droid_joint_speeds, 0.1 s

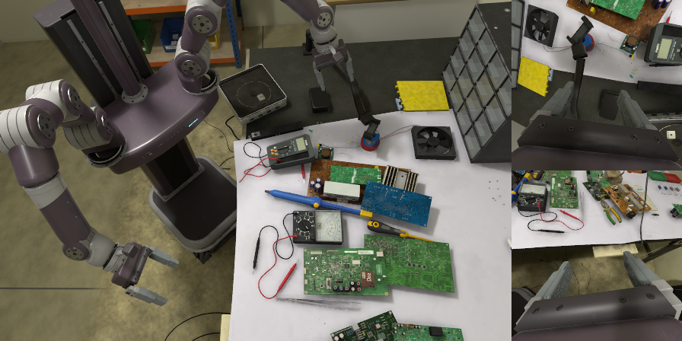R joints 32 16 34 104 96 42 12, 503 -291 912, 69 35 -63, 64 -71 30, 94. L joints 45 25 -1 110 21 31 78, 403 475 952, 33 7 -94, -59 -76 -27, 80. Torso joints 627. Camera 856 -207 1777, -42 29 -86, 69 72 -9

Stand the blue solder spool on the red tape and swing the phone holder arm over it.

done
